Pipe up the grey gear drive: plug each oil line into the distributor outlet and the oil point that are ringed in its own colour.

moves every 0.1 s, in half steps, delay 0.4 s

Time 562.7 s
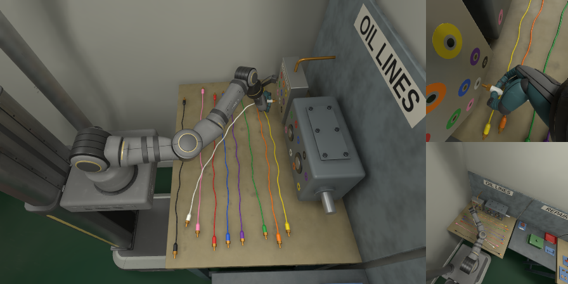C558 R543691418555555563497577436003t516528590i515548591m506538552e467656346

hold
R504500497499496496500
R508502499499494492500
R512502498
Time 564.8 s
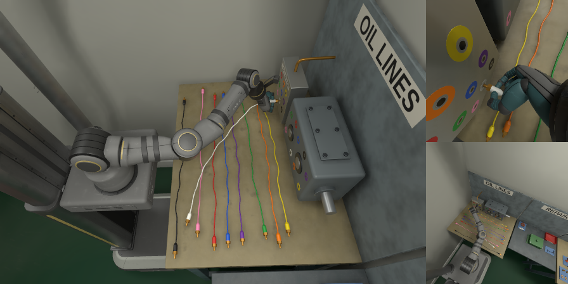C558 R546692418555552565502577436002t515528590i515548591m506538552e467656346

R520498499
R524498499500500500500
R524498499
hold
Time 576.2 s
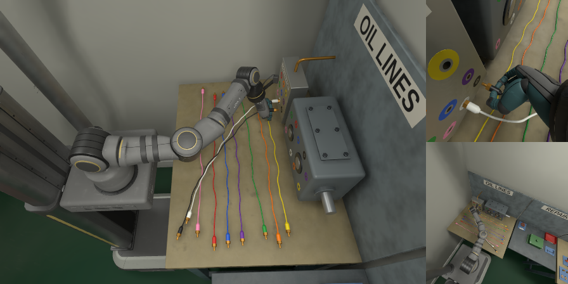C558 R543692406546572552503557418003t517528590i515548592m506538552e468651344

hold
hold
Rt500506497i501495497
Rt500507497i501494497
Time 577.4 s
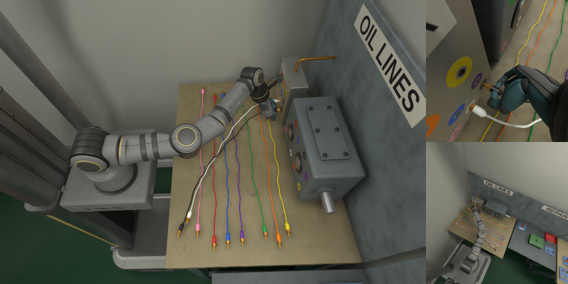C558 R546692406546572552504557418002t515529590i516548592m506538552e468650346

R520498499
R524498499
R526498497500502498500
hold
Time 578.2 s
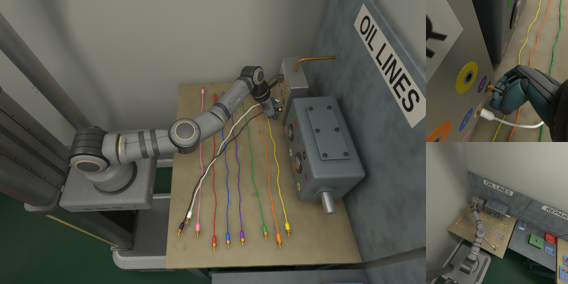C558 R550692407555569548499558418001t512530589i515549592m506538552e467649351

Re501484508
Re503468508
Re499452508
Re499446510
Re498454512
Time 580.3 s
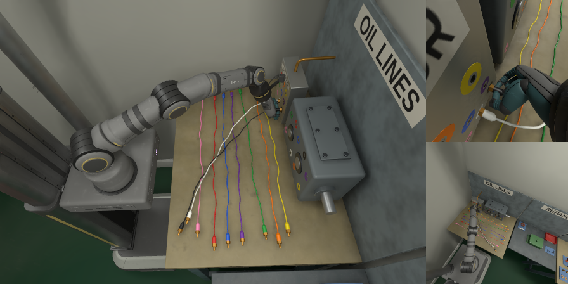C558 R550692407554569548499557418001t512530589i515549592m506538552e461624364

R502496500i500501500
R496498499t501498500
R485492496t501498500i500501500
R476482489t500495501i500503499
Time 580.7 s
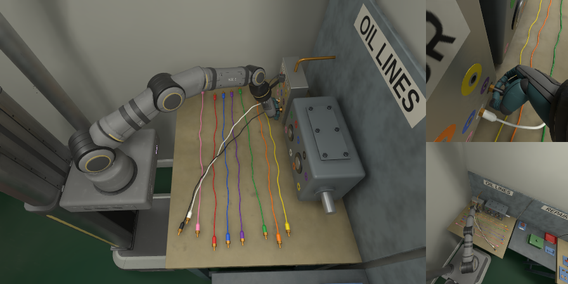C558 R550692407555569548499557418002t512530589i516549592m506538552e457624370

R457470483t500494501i499506499m500499504
R437462482t501496501i499506499m500498506e450416505
R416458477t502498501i500503500m500499507e432400503
R399454467m500500505
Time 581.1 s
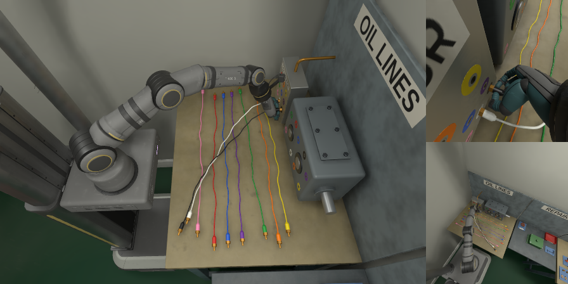C558 R549691406555569548500557418006t512527589i515552592m506538552e455620371

R391450452i500499500m500500504
R385450440
R388450434
R392452431
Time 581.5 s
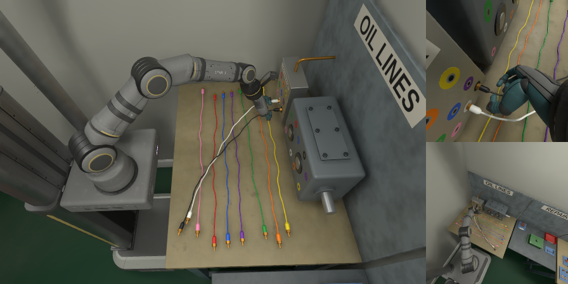C558 R540686404555569548500557418012t513523590i514557591m506536559e450610371

R403456434
R416462440
R433470452
R449476462
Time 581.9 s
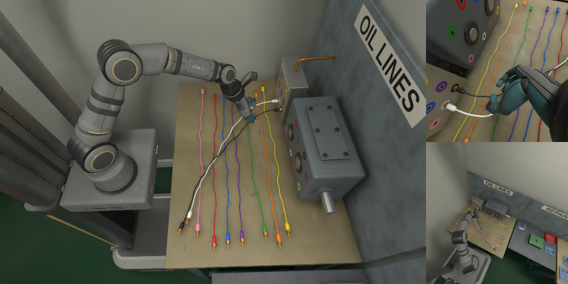C558 R523678396555568548500558418011t514522590i514556591m506536562e436594367

R466484474
hold
R493496493
hold
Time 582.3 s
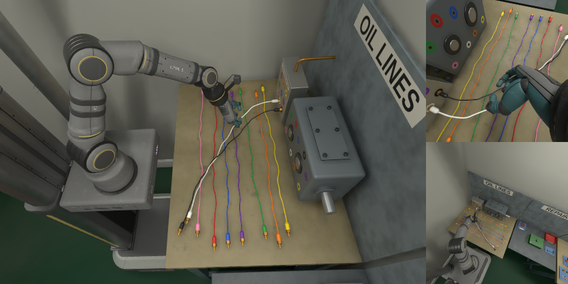C558 R510672387555568548500558418011t514522590i514556591m506536562e424584359

hold
hold
B500505500
B500517500
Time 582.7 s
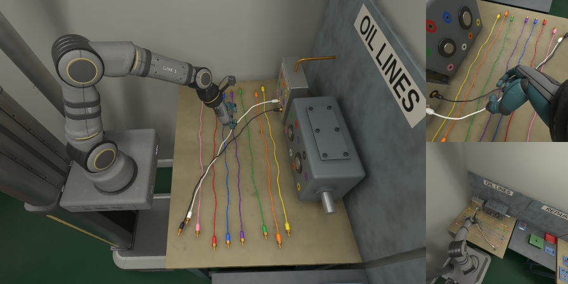C558 R507671385555569548500557418011t514522590i514556591m506536562e421581355

B500534500
B500548500
B499557500
B499560500
B500558500
B500550500
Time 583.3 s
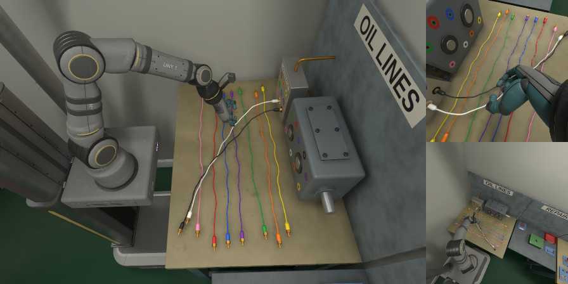C558 R507671390555569548500558418011t514522590i514556591m506536562e421581361

B500538500
B500523500
hold
hold
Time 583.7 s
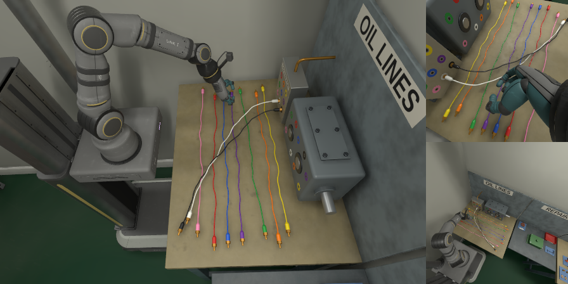C558 R506671415555569548500557418011t514522590i514556591m506536562e420581385

hold
hold
hold
hold
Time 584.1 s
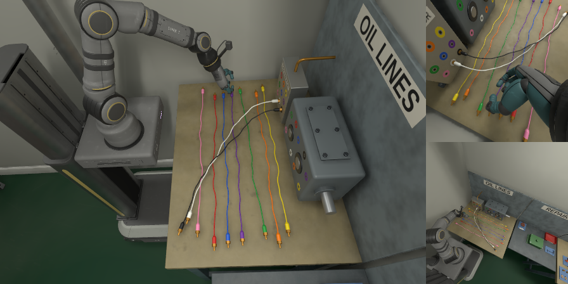C558 R506671426555569548500557418011t514522590i514556591m506536562e420581396

hold
hold
R500502500500498500500
R498506500500494502500
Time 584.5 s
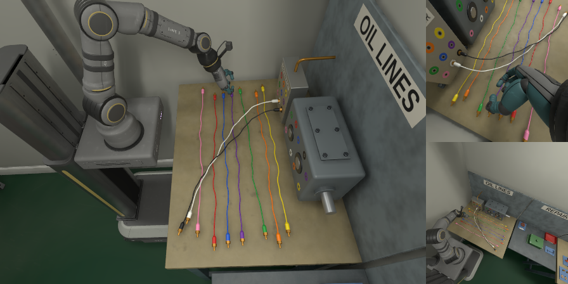C558 R506671425555569548500557418011t514522590i514556591m506536562e420581395

R494516503499486506500
R491526507497476508500
R485536510498466512500
R481544513498456512500e523504489
R476550517500446514500e530504482
R472552520500438512500e533506477
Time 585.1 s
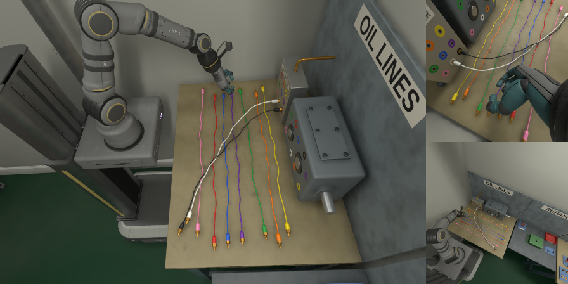C558 R506672425553569549501557418011t514522590i514556591m506536562e421582395

R469552522501430510500
R467548523505424505500
R467542523508422501500
R471532522509420493500
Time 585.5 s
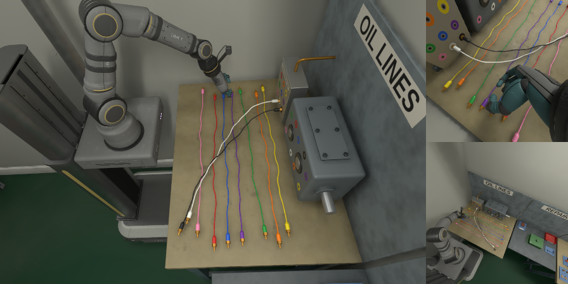C558 R502679428534573559517557419011t514522590i514556591m506536562e425582394

R473524522510420487500
R478512519509422479500
R482502516508424471500
R489490511507430463500
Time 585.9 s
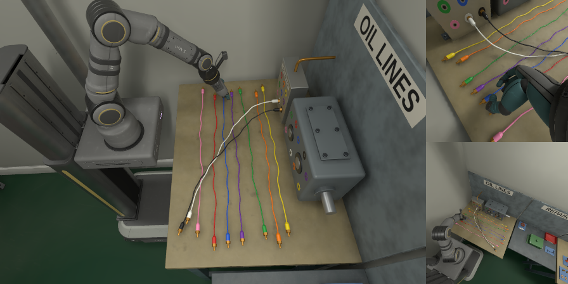C558 R496687433506573568545559433011t514522590i514556591m506536562e430584389

R497480506504436457500
R504470499502442453500
R511464494498448452500
R515462488494456450500e494506436
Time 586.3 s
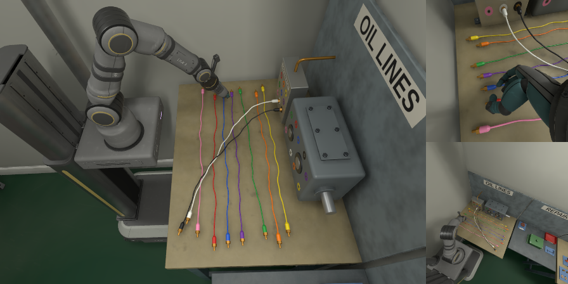C558 R492689436485570570573555460011t514522590i514556591m506536562e435585380

R518460486492462453500
R519460479490468453500
R521462475486474455500e487504445
R517468478487480463500e486504457
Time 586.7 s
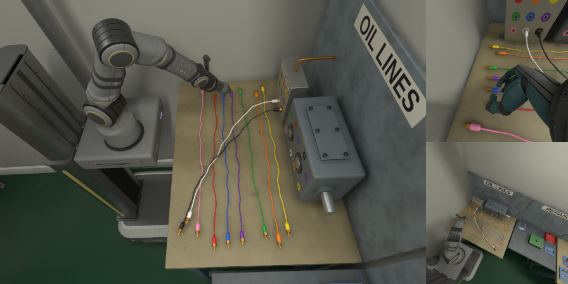C558 R492686436482573566591538484011t514522590i514556591m506536562e436586372

R514474482488486471500e490502467
R510480487491490481500e491502477
R507488491494494489500
hold
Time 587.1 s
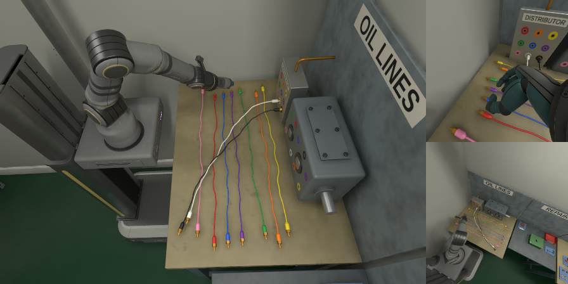C558 R495679433490580559599511501011t514522590i514556591m506536562e433586362

R502498498
hold
hold
R502512498
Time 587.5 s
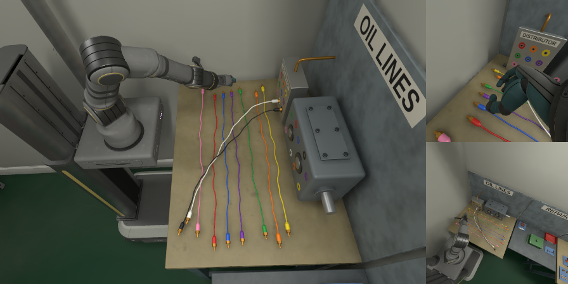C558 R497677431496584554600501506011t514522590i514556591m506536562e432586359

R502528498
R502548498
R502562498
R502570498
R500570498
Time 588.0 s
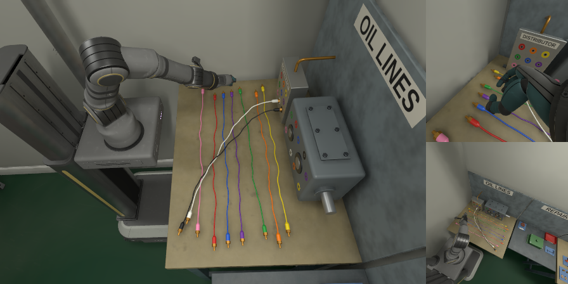C558 R497677431496584554600500507011t514522590i514556591m506536562e432587359

R500560498500500498500
R500548498
R500530500
hold
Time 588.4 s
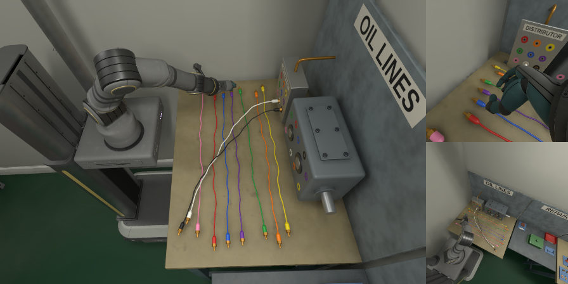C558 R497685431496584554600500507011t514522590i514556591m506536562e440592356

R500506500
hold
hold
hold
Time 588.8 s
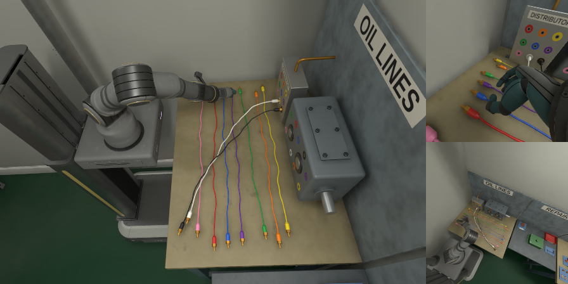C558 R497694431497584554600499507011t514522590i514556591m506536562e447600353

R497506510500502502500t500502500
R497512521500506502500t501505498i501495498
R494522533500510502500t500502500i500498500
R493528537500512500500t500503499i500497499
R494532533500510500500t501509496i502491496m500500498
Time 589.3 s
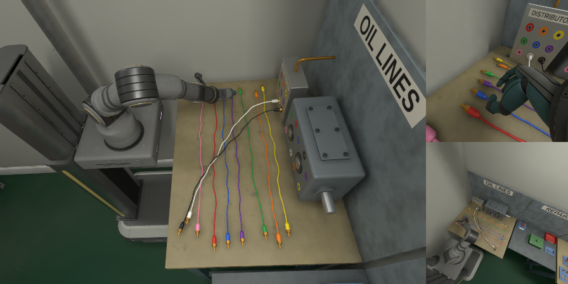C558 R497694431497584554600499507011t514522590i514556591m506536562e447600353

R497532523500508500500t500499500i500499500m500500501
R498530512t501505498i501494498m500500499
R499526506t500496503i499504503m500500502
R500522502
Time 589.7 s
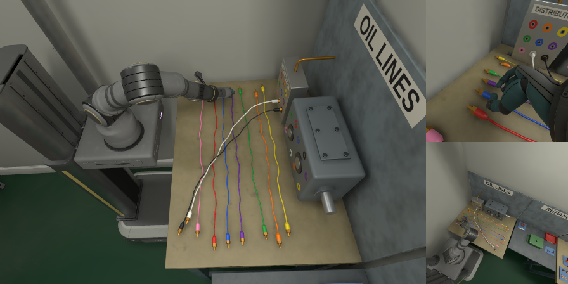C558 R496697435498584555600500503007t514525590i515554591m506536562e450602357

R498520500i499505503
R500514500t499497501
Rt500499500i500501500
Rt499499500
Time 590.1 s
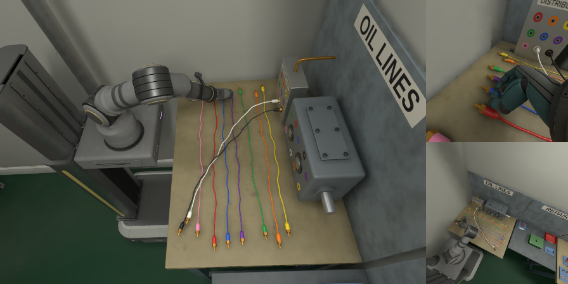C558 R496702438500584555600500499002t515528589i515550590m506536562e455606359

Rm499501500
Rt499499501
Ri499501501
hold
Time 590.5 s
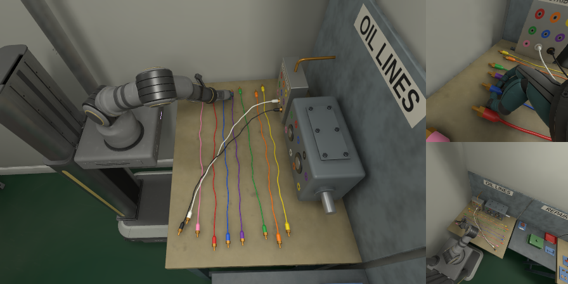C558 R496703438500584555600500499005t515526590i515553591m506536562e456608359

hold
Rt498499501
Rt499500501i500499501
Rt499504501i500496501
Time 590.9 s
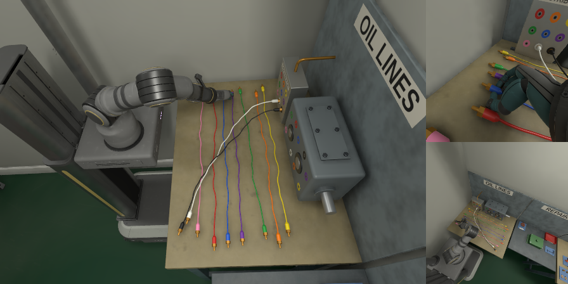C558 R496703438500584555600500499006t515526590i515553591m505537562e456608359

hold
Ri500495500
Rt499500499i500498499
Rt500504497i501494497m500500498
